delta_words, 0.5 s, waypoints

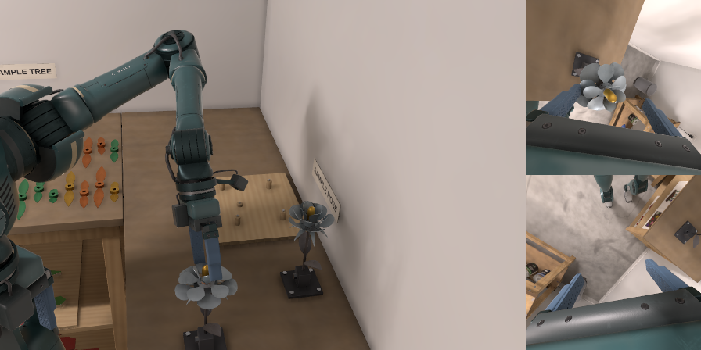R -265 558 433, 0 100 0, 47 0 88, 110. L -55 681 731, 17 88 -44, 30 -47 -83, 110. Base. Camera 1800, 4 55 83, 100 -6 0

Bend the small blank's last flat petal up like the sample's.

R near 1 L right 6 up 25 near 16 tipaway 0 B500500500
